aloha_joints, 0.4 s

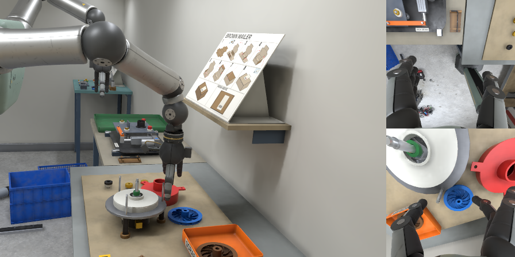R joints 102 28 -123 83 -65 14 70, 597 -217 120, -1 -1 -100, 27 96 -1, 91, tips 0 -58 145, 23 103 129, 0 51 147, -23 99 132. L joints -8 132 7 126 -60 30 -130, 399 392 312, 0 0 -100, 0 -100 0, 126, tips 0 76 145, 23 -74 147, 0 -74 147, -23 -74 147. Torso joints 825. Base. Camera 372 -1280 572, 25 94 -23, 97 -24 8
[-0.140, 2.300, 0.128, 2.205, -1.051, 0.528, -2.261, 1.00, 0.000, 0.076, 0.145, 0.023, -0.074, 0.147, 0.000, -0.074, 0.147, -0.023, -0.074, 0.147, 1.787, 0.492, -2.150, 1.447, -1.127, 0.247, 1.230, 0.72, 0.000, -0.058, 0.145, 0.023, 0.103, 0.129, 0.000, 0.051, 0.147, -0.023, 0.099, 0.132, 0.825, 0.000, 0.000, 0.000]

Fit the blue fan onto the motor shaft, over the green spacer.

[-0.136, 2.298, 0.126, 2.209, -1.052, 0.528, -2.260, 1.00, 0.000, 0.076, 0.145, 0.023, -0.074, 0.147, 0.000, -0.074, 0.147, -0.023, -0.074, 0.147, 1.658, 0.332, -2.170, 1.100, -1.084, 0.315, 1.191, 0.55, 0.000, -0.046, 0.145, 0.023, 0.102, 0.129, 0.000, 0.040, 0.147, -0.023, 0.102, 0.130, 0.825, 0.000, 0.000, 0.000]
